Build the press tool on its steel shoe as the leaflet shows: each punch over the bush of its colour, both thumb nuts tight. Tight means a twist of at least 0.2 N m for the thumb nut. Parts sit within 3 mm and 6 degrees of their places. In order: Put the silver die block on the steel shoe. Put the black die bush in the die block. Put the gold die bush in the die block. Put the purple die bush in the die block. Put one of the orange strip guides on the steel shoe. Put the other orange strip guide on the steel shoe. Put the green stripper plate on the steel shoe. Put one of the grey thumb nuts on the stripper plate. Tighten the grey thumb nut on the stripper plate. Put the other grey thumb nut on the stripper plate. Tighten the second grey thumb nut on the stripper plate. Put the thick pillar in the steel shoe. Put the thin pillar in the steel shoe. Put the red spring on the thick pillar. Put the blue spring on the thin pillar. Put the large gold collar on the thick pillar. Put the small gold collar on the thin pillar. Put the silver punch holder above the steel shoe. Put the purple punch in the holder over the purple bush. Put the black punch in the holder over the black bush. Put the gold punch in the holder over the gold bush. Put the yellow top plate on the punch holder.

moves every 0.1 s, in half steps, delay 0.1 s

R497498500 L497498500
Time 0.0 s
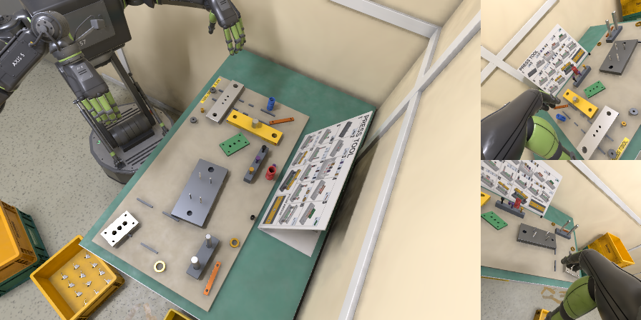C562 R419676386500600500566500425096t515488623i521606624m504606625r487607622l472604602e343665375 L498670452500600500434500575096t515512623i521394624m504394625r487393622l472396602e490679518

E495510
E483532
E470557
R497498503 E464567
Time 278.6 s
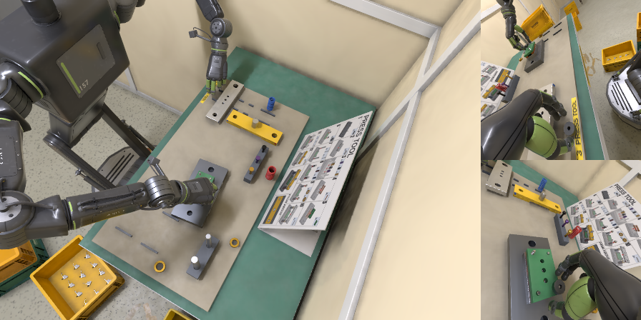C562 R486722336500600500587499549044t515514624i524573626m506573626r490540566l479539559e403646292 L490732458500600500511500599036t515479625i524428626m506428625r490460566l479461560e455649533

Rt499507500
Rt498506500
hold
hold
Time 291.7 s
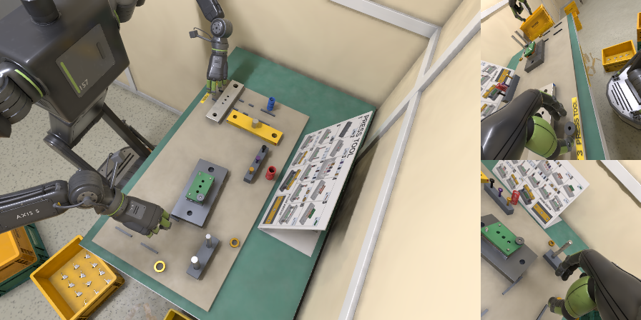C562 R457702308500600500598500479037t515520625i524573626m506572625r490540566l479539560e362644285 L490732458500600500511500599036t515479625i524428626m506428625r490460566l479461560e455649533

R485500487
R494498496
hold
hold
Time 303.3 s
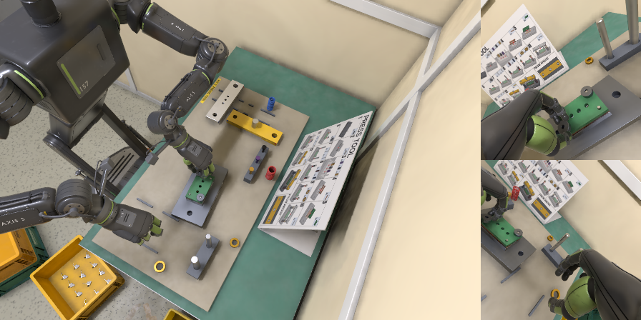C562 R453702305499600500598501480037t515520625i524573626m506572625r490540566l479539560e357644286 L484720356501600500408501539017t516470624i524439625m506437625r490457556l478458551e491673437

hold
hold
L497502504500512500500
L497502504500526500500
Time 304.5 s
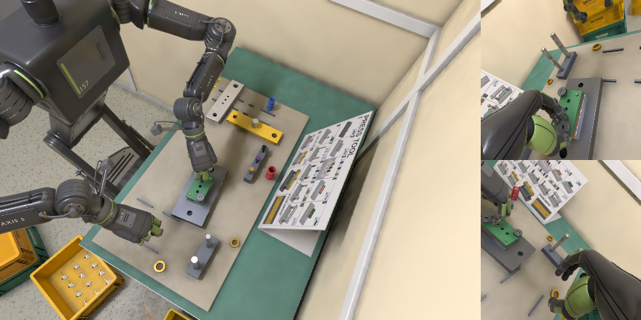C562 R453702305499600500598501480037t515520625i524573626m506572625r490540566l479539560e357644286 L484720356500600500466500594017t515470624i524439625m506437625r490457556l478458551e496666453

L497500504500558500500
L497502504501558502500
L497502504500556500500
L497500504500556500500
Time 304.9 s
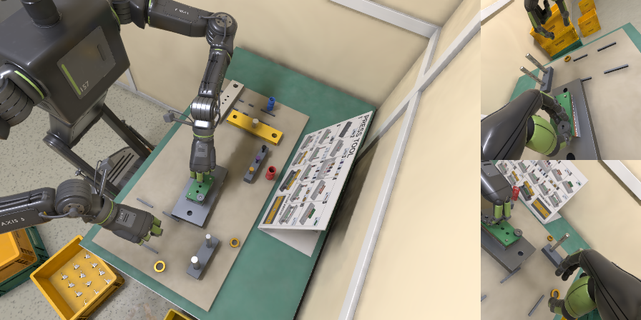C562 R453702305499600500598501480037t515520625i524573626m506572625r490540566l479539560e357645286 L484720356500600500508500600017t515470624i524439625m506437625r490457556l478458551e497663455

L497500504501556502500
L497500504501556502500
L497500504500558500500
L497500504500558500500
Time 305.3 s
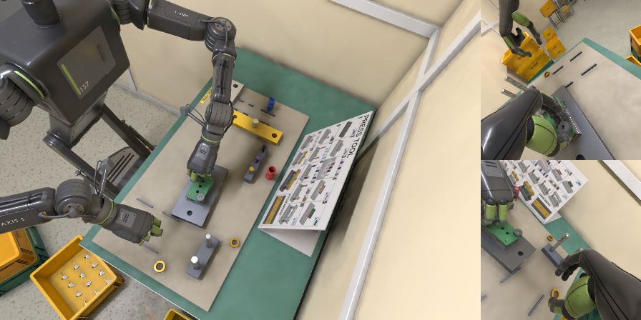C562 R453702305499600500598501480037t515520625i524573626m506572625r490540566l479539560e357645286 L485720357500600500548500587017t516470624i524439625m506437625r490457556l478458551e496665452

L497500504500556500500
L497500504501556502500e486502449
L498500505501558502500e485496443
L498502505500558500500
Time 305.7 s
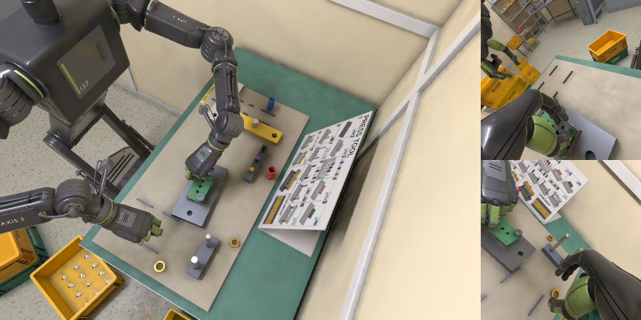C562 R453702305500600500598500480037t515520625i524573626m506572625r490540566l479539560e357644286 L485720357500600500581500559017t516471624i524440625m506437625r490457556l478458551e494667443

L497502504500556500500
L497500504502556499500
L497500504502558499500
L499500503502556499500
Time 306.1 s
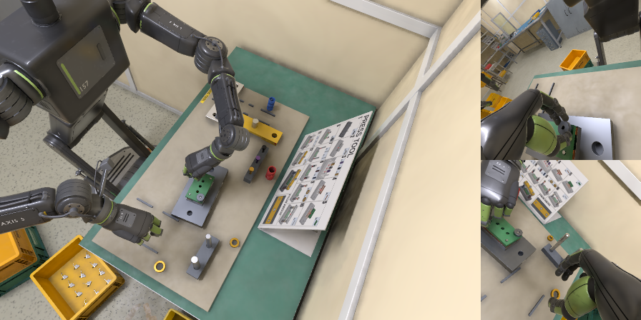C562 R453702305499600500598501480037t515520625i524573626m506572625r490540566l479539560e357644286 L485720357499600500598501520017t516471624i524440625m506438625r490457556l478458551e490667431

L497500504501546497500
L497500504499532498500
L497500504500516500500
L497500504502506499500
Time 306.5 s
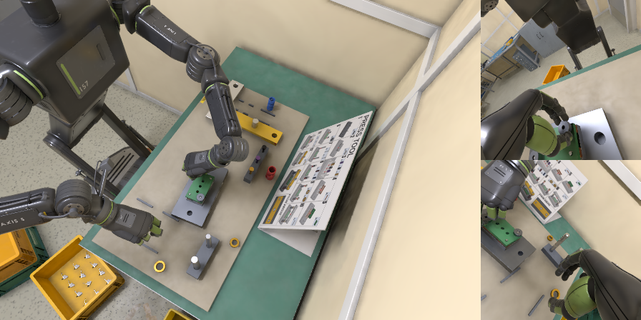C562 R453702305499600500598501480037t515520625i524573626m506572625r490540566l479539560e357644286 L485720356499600499600501490017t517471624i524440625m506438625r490457556l478458551e485665420

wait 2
Lt499493499i499502500m500503499
Lt500499500i500501500m500501500
Lt500502500i500498500m500498500
Lt500504500i500496500m500495500
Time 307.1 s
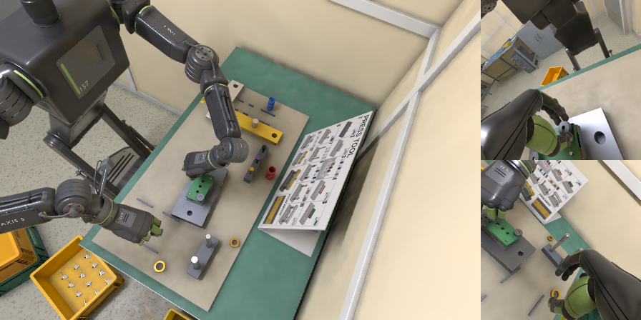C562 R453702305499600500598501480037t515520625i524573626m506572625r490540566l479539560e357644286 L484720356499600500599501489018t517472625i524439625m506438625r490457556l478458551e484665419

Lt499508500i500489500m500490500r500501502l500501501
L500498504i500490500m500491500r500503503l501502505
Lt499503500r500501505l500501503
Lr500501503l501502505
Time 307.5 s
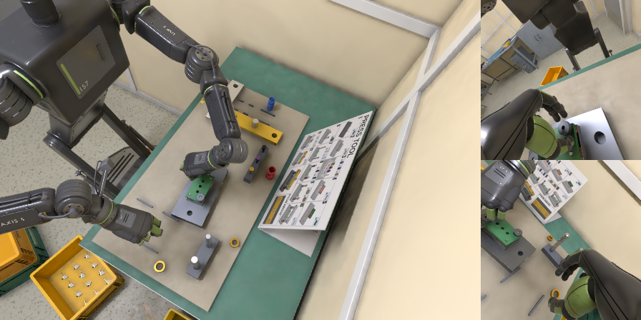C562 R453702305499600500598501480037t515520625i524573626m506572625r490540566l479539560e357644286 L484721356500600500599500489035t516479625i524430625m506429625r490459558l478459553e484665419

L499498503500490500500r500500502l500500503
L499498503500470500500m500500501r500500502e518500527
L500498504500448500500r500500502l500500502
L500498504499426498500r500500502
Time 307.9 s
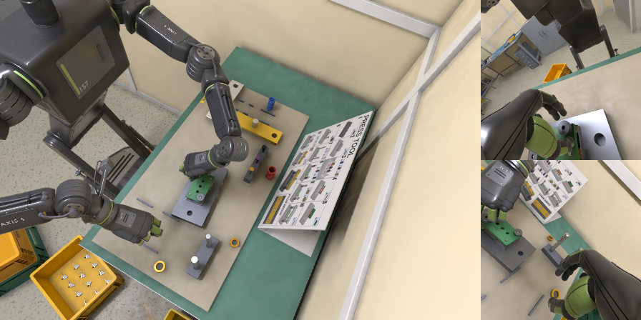C562 R453702305499600500598501480037t515520625i524573626m506572625r490540566l479539560e357644286 L484721356500600500600500499037t516480625i524428625m506427625r490459562l478460557e486665422

L500496504497412499500r500500502
L498498505498408501500r500500502e530508592
L497498504498408501500r500500502l501501501e523496582
L498498501498410501500e517488570
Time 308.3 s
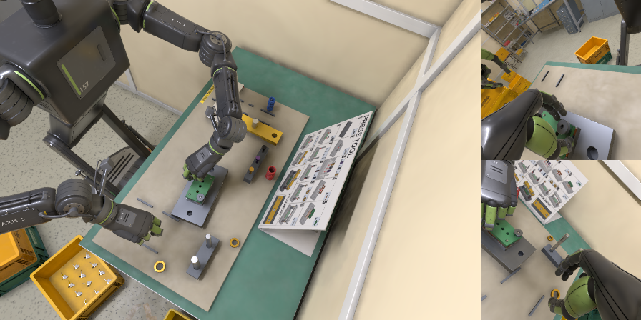C562 R453702305499600500598501480037t515520625i524573626m506572625r490540566l479539560e357644286 L485721357500600501582499557037t516480625i524428625m506427626r490459564l478460559e494667441

L498498501500414500500
L498498501500420500500
L499498503497426499500e506488526
L497498504498428501500e503498514
